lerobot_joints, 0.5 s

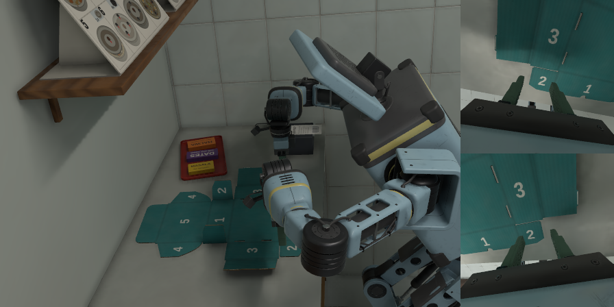R joints 111 49 -70 127 92 -99 78, 408 -183 895, 0 8 -100, -1 -100 -8, 52. L joints 128 49 -90 126 97 -87 76, 415 176 896, 1 -7 -100, -1 -100 7, 52. Torso joints 335. Base. Camera 360 1433 1862, 12 -87 -48, -99 -7 -11
{"right_j1.pos": 110.9, "right_j2.pos": 49.0, "right_j3.pos": -70.1, "right_j4.pos": 127.3, "right_j5.pos": 92.2, "right_j6.pos": -99.0, "right_j7.pos": 78.0, "right_grip.pos": 48, "left_j1.pos": 128.0, "left_j2.pos": 49.1, "left_j3.pos": -89.7, "left_j4.pos": 126.1, "left_j5.pos": 96.5, "left_j6.pos": -87.4, "left_j7.pos": 76.3, "left_grip.pos": 48, "t1.pos": 334.6, "forward.pos": 0.0, "left.pos": 0.0, "turn_left.pos": 0.0}

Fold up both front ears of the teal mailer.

{"right_j1.pos": 103.4, "right_j2.pos": 49.3, "right_j3.pos": -74.6, "right_j4.pos": 130.4, "right_j5.pos": 82.8, "right_j6.pos": -94.0, "right_j7.pos": 79.6, "right_grip.pos": 48, "left_j1.pos": 121.5, "left_j2.pos": 48.4, "left_j3.pos": -94.7, "left_j4.pos": 129.1, "left_j5.pos": 87.1, "left_j6.pos": -82.1, "left_j7.pos": 79.9, "left_grip.pos": 48, "t1.pos": 335.7, "forward.pos": 0.1, "left.pos": 0.0, "turn_left.pos": 0.0}
